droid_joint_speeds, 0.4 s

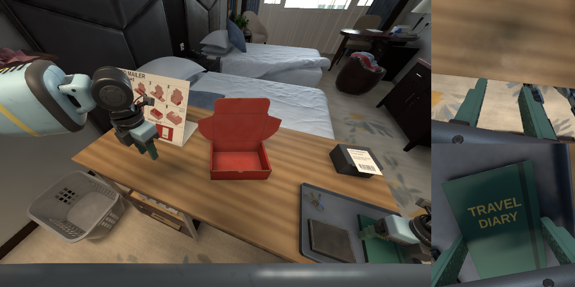R joints 131 110 -127 128 72 -77 48, 258 -490 20, -2 0 -100, -44 -90 1, 89. L joints 124 46 -95 110 96 -89 35, 472 210 181, 0 0 -100, -48 -88 0, 40. Torso joints 421. Base. Head 0 47. Camera 186 0 528, 68 0 -73, 0 -100 0

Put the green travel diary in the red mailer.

[0.03, -0.11, 0.45, 0.13, 0.32, -0.38, -0.11, 0.28, 0.00, 0.00, 0.00, -0.01, 0.00, 0.00, 0.00, 0.63, 0.000, 0.000, 0.000, 0.000, 0.00, 0.00]
